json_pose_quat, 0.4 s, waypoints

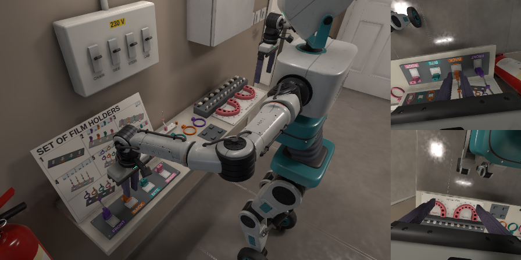R 290 -200 222, 0 0 -100, 0 100 0, 128. L 379 620 89, 16 0 -99, 0 100 1, 22. Base. Camera -111 930 795, 45 -63 -63, -81 -59 2
{"right": {"position": [0.290, -0.200, 0.222], "rotation": [0.000, 0.000, -1.000, 0.000], "gripper": 0.128}, "left": {"position": [0.379, 0.620, 0.089], "rotation": [0.082, 0.001, 0.997, 0.002], "gripper": 0.022}, "base": [0.000, 0.000, 0.000]}

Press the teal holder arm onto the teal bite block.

{"left": {"position": [0.407, 0.483, 0.108], "rotation": [0.160, -0.001, 0.987, 0.000]}}
